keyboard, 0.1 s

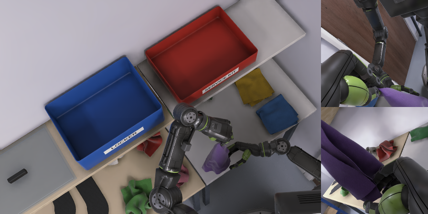R 103 1807 467, -72 18 -67, -69 -1 73, 23, tips 15 28 125, 21 66 125, 4 66 125, -12 66 122, -28 69 109. L 71 1559 480, 13 99 -3, -96 13 23, 0, tips 11 -42 124, 21 -47 124, 2 -50 127, -12 -47 122, -28 -49 109. Base. Camera 1932, -9 92 37, 100 10 0

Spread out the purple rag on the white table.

-
